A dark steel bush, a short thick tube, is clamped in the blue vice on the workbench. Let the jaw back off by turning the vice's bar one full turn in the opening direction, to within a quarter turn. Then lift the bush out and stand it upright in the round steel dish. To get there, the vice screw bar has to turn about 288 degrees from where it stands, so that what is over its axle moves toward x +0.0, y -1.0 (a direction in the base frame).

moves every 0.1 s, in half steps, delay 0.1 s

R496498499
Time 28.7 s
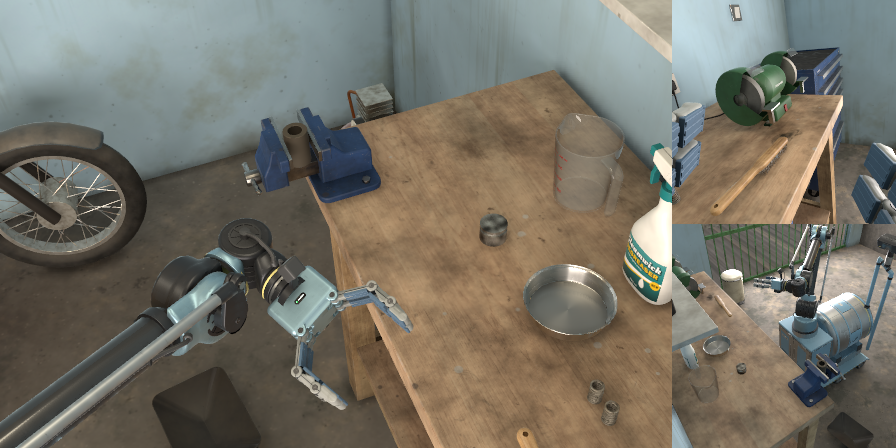C544 R492716412569512429430537438120

R492500508501498504500
R485500523504496509500
R475502545507492519500
R464504569509488527500
R453508587511482536500
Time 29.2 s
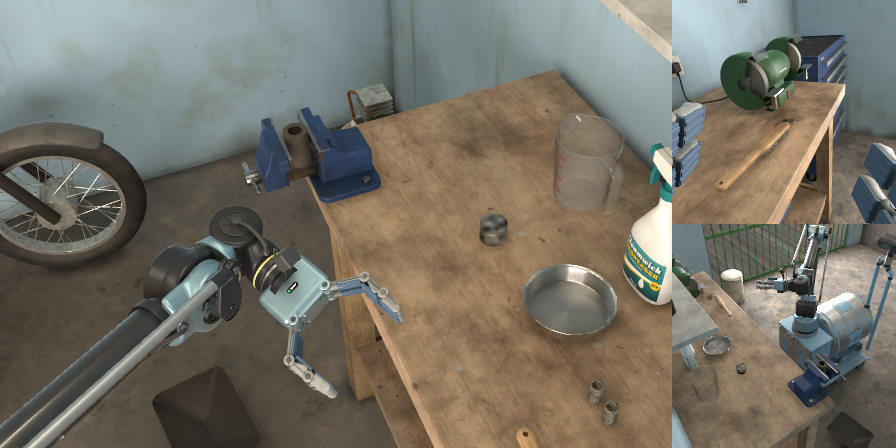C544 R488716418571521432430532437120

R447510601512476545500
R442512610512472547500
R441512614510470544500
R439512614510468540500
R440510612508468538500
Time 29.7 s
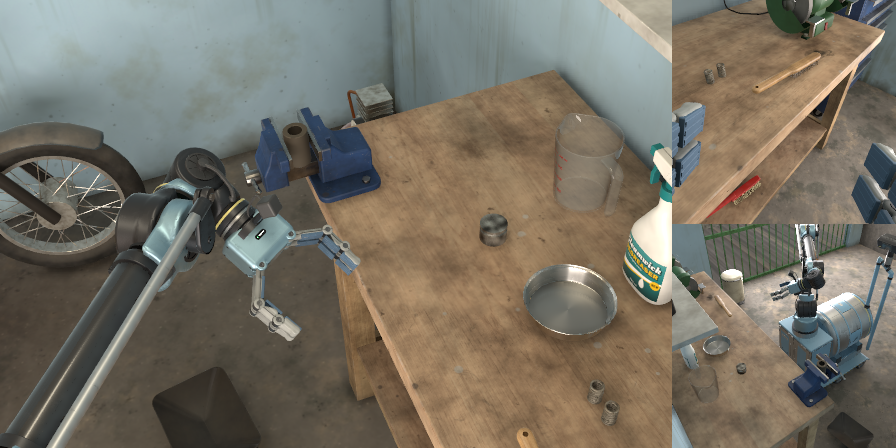C544 R474719444570552452438512423120

R440510612505468533500
R439510614505468528500
R437510613504468522500
R438510611503468518500
R440510612501468513500
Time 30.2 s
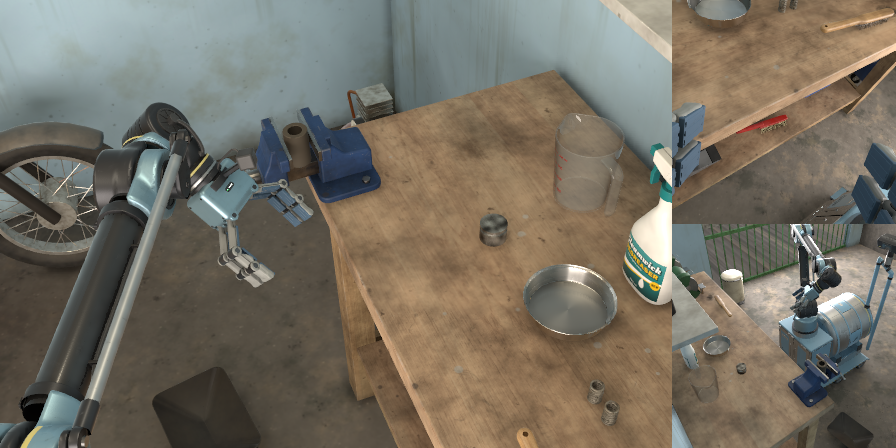C544 R458722473566570473461502408120

R440510612499470510500
R440508612498470506500
R438508611500470500500
R438508611499468496500
R440510612500468492500
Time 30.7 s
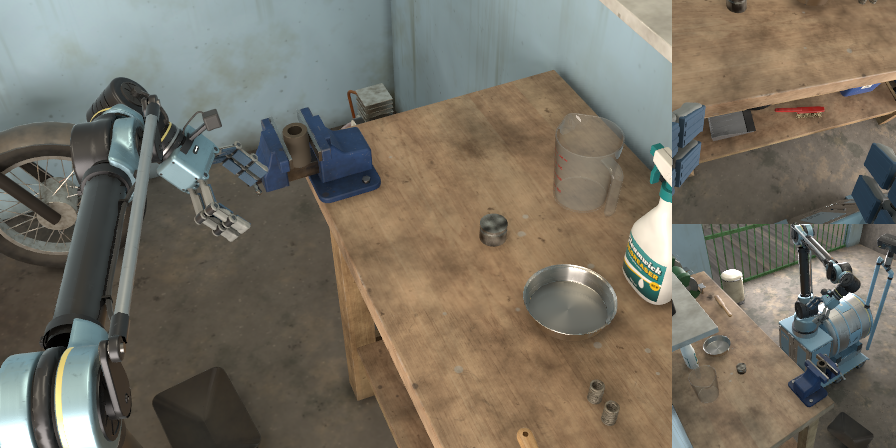C544 R442724501569572490487499401120

R440508612501470488500
R440508610503470482500
R440508612504470478500
R440508612505470476500
R444508605505470474500
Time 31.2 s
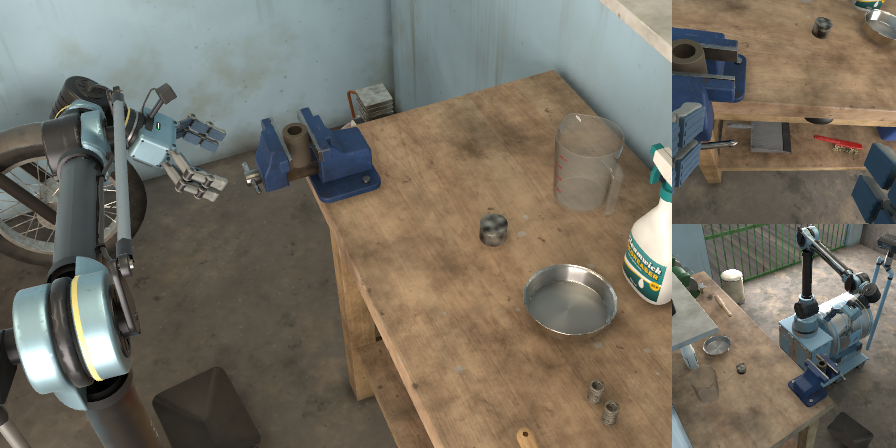C544 R427726530579561510513499401120

R449506594507472475500
R461504574508478479500
R470502554506484485500
R483500531505490491500
R490500512
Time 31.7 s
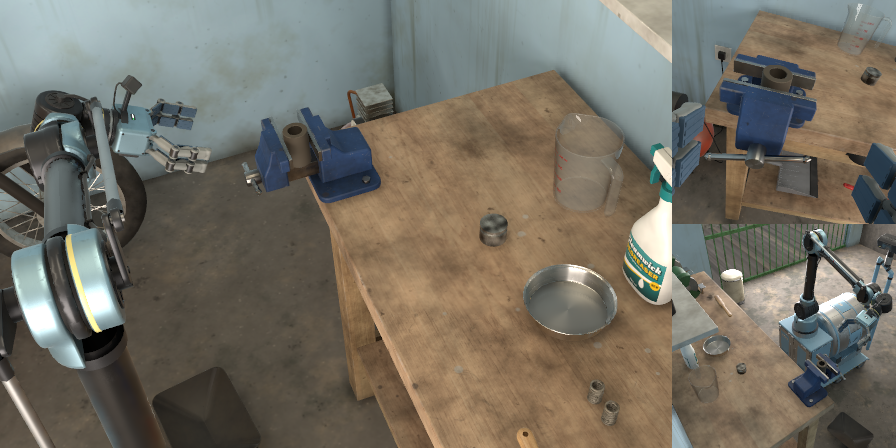C544 R416728549585545528532500405120

hold
hold
hold
hold
hold
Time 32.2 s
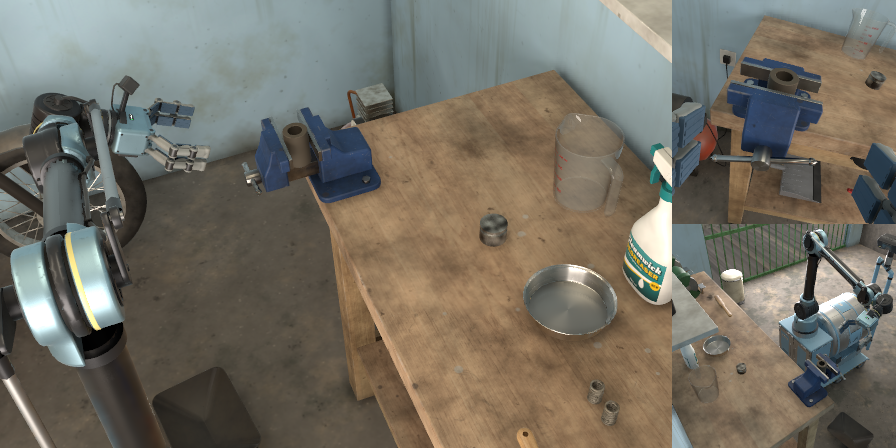C544 R416728550585544529533500405120

R496498501
hold
hold
R498500499501500498471
R504512501501500496500
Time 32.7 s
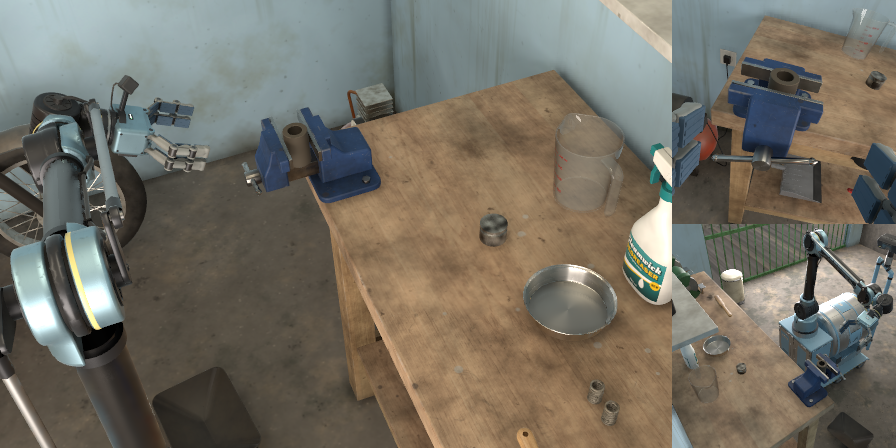C544 R416728550585544530533501405120

R513530504502502492460
R527552508504502487460
R537566510505502483460
R546562507504502485460
R553552504503502490460
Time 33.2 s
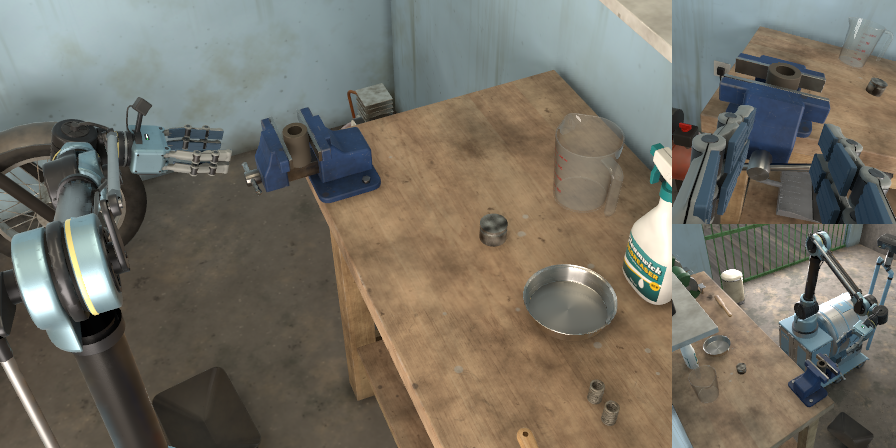C544 R423740552589534530532500405044

R556538499501502496468
R557532495
R547528482
R533532472
R520538466
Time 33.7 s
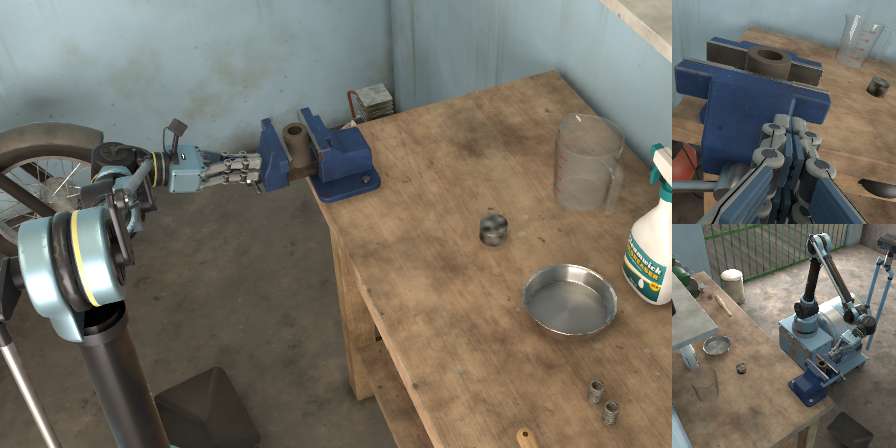C544 R436749551591531529531500405000

R512548466
R506568471
R500584484
R495594503
R487590523
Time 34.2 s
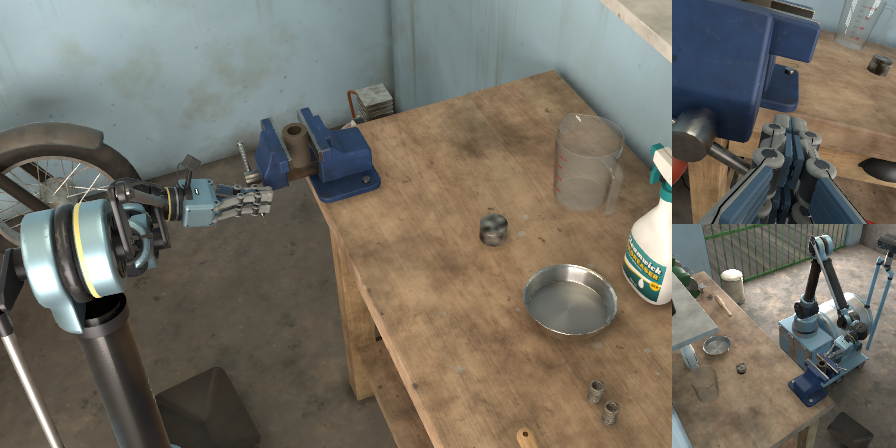C544 R440767545591530530531501405000

R480574550
R475556568
R471532583
R469506589
R470480591
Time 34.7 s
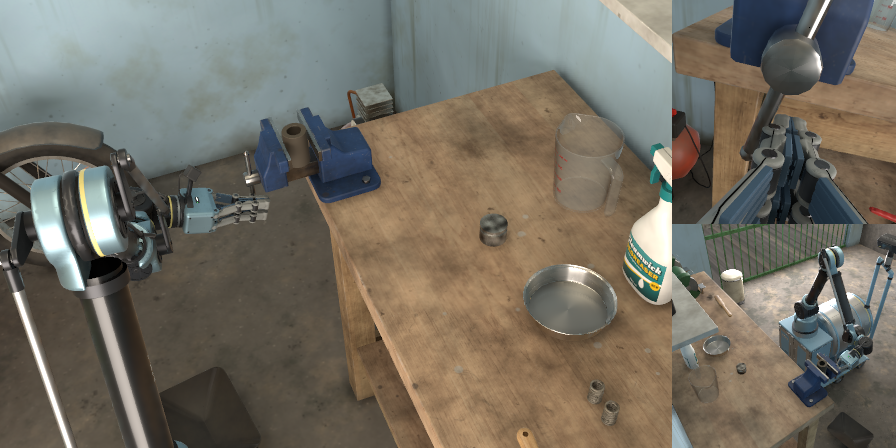C544 R434781560591531529530500405000

R473458582
R476432562
R482414541
R489404516
R499402496
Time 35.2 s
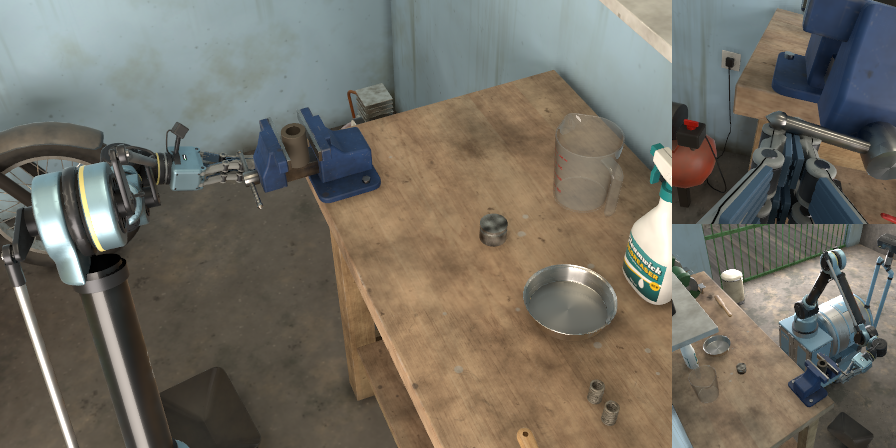C544 R429767576590532528530500405000

R505408466
R511422445
R519442426
R523462417
R524490413
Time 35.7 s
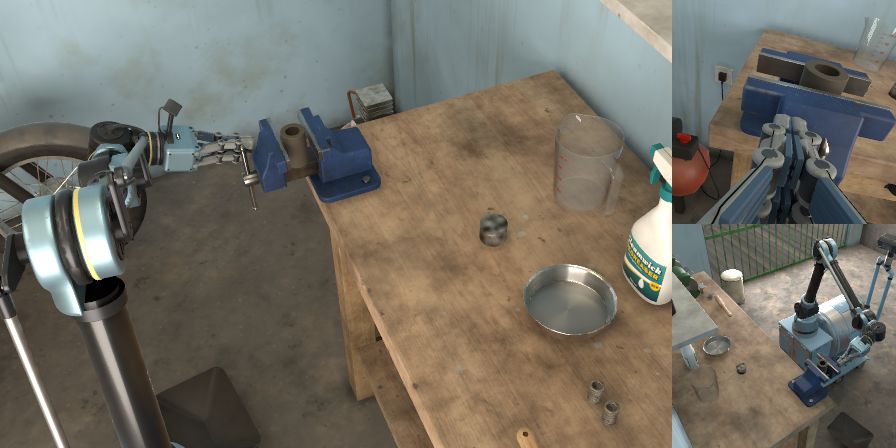C544 R432748564590532529531500405000

R523510419
R516522436
R507522458
R502514480
hold
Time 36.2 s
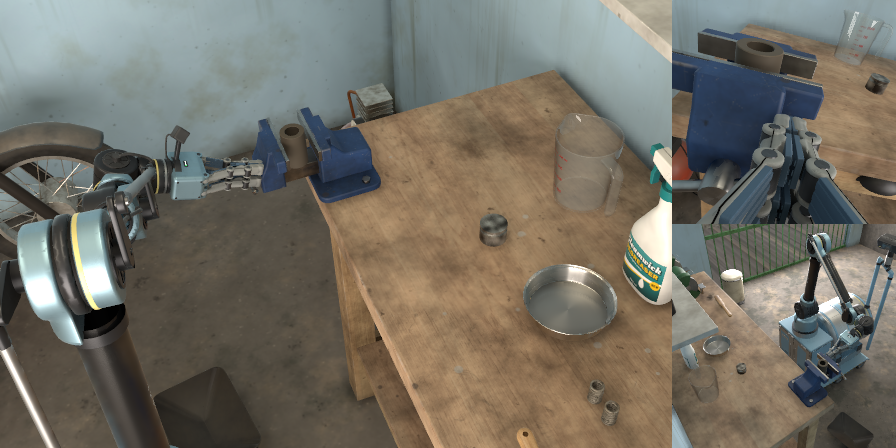C544 R437751548590531529531500405000

R498500499
hold
R496498501
R487488503
R478476504499500502512
R474454511498500508500
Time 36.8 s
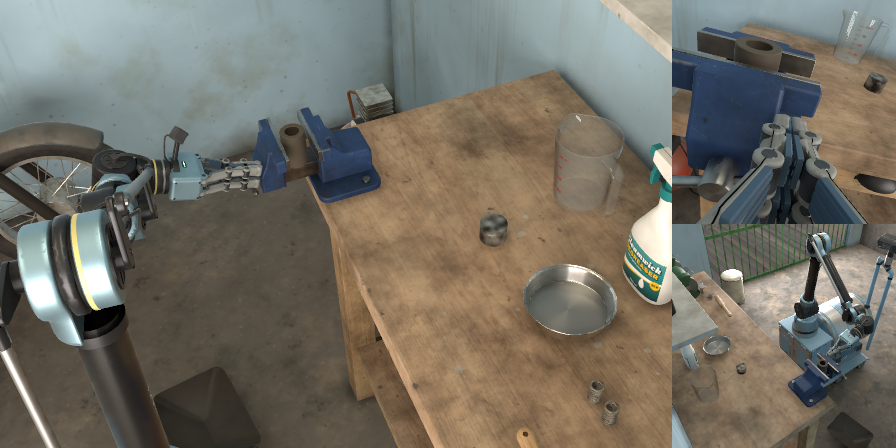C544 R435750548590531529531500405000

R479436517495500517532
R491422525491500526500
R506418529488500534533
R532436534489500539500
R552458537490498537527
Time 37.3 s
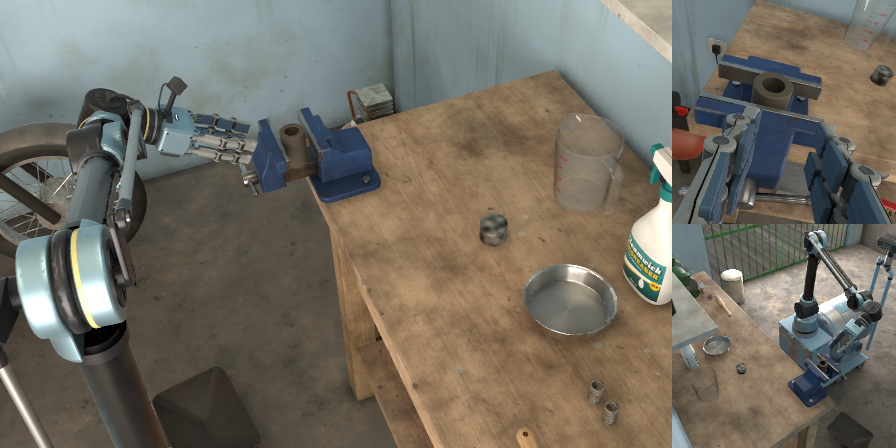C544 R434733554581553525530499405055

R568482540491498533500
R569496536492500529513
R556502528495500524500
R536500518498498516500
R516500509
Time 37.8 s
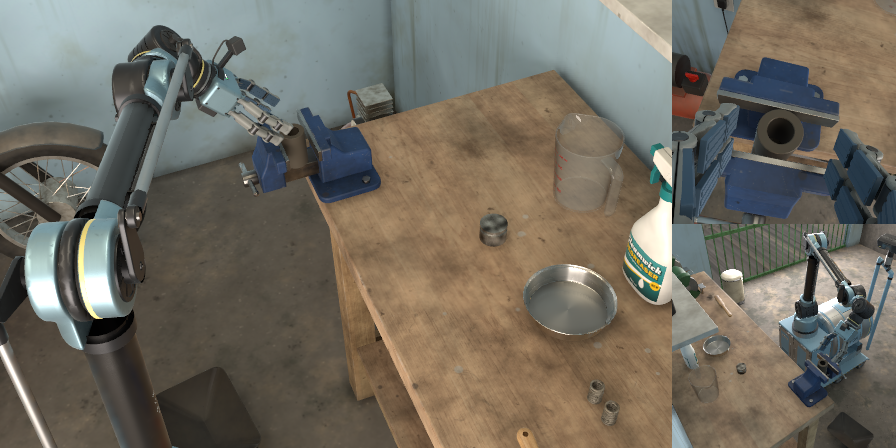C544 R449730563563575520530500405080

hold
hold
R506510502
R513524504
R519534505
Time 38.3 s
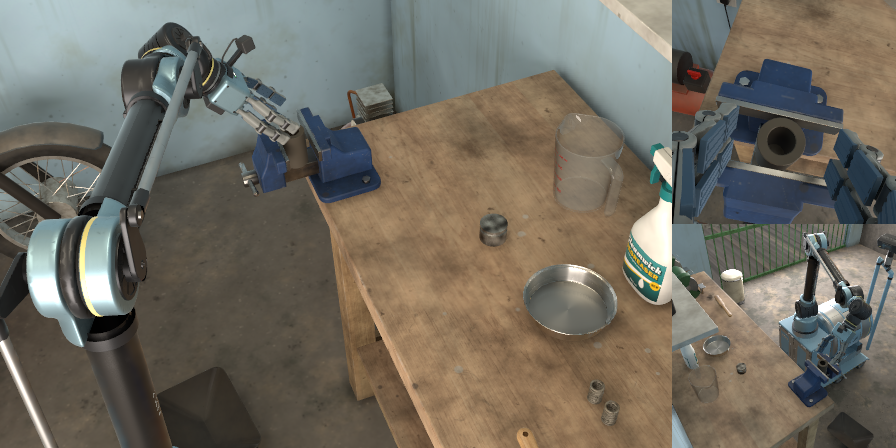C544 R452732565562575521531500405080

R519536505
R517536505
R513530504
R508516502
hold
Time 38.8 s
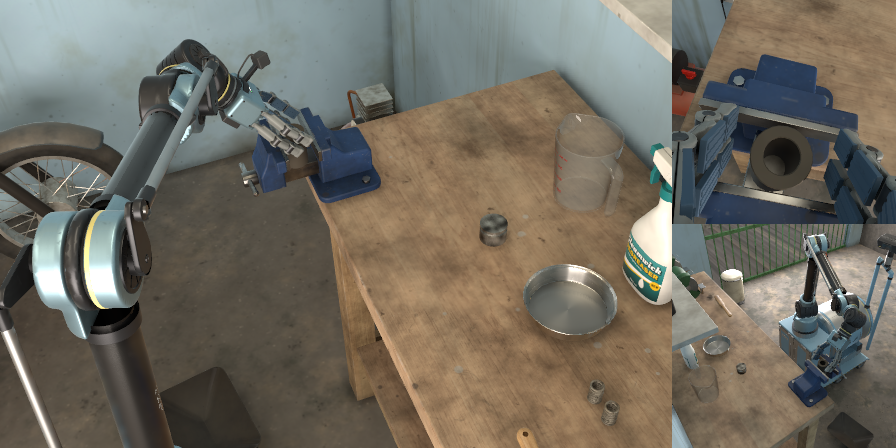C544 R457741566562575521531500405080

hold
R498498499500500500460
R498498499500500500460
R498498499500500500460
R496498499500500500467
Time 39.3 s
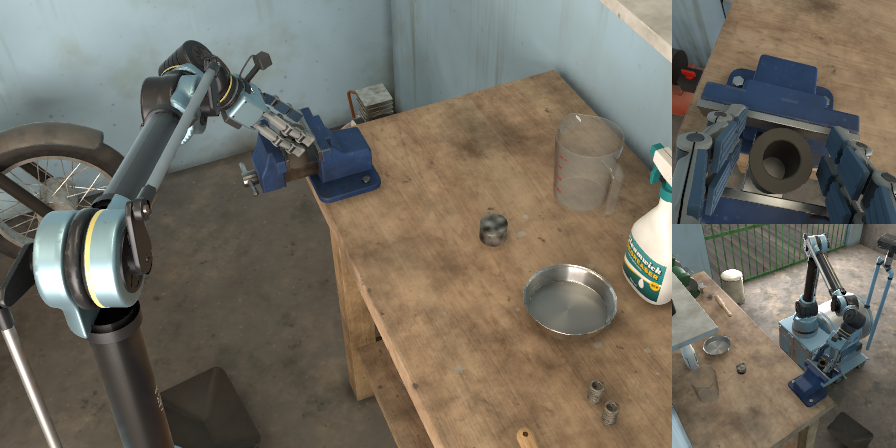C544 R457741566562575521531500405056

hold
hold
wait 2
R500486500
R502470501
R500450500
